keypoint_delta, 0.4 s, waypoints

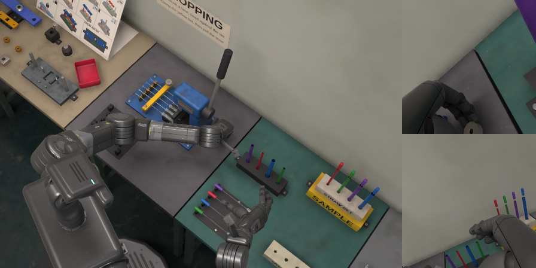R 188 1412 531, -25 54 80, 94 -5 32, 96, tips 15 -12 123, 21 106 124, 4 106 125, -13 107 122, -28 104 102. L 160 1768 892, -8 99 6, -58 0 -82, 19, tips 15 -27 124, 24 -61 125, 6 -62 125, -10 -41 58, -21 -40 53. Base. Camera 1799, 4 89 46, 100 -5 0

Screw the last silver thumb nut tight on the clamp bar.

R499500500501500500501499500 L423476436520501531514499495t501488497i499506498m500505498r500499498l500499498 B500500500
